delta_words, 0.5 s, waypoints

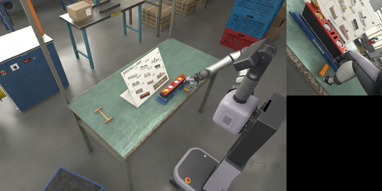R 374 1060 1083, 1 100 1, -79 0 62, 32, tips 13 8 105, 13 70 105, 5 37 63, -8 34 56. Base. Camera 1915, 1 74 68, 100 -1 0

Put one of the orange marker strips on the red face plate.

R left 2 down 40 away 3 tipnear 1 tipleft 1 open 1t500500500i500501500m500500500r500500499 B500500500
